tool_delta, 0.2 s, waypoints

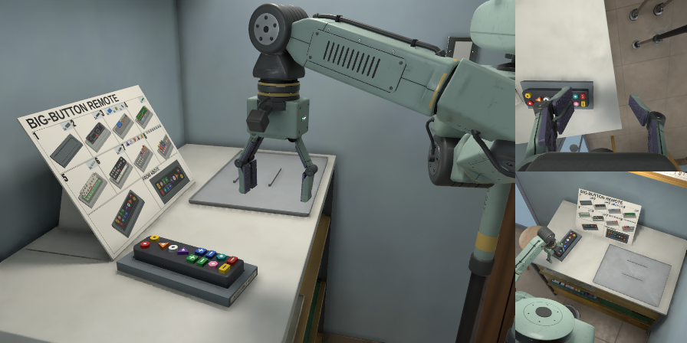R 31 253 619, 0 100 -1, 90 0 -44, 90. Camera 419, 0 34 94, 100 0 0

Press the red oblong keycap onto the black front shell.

R512518501499501500500
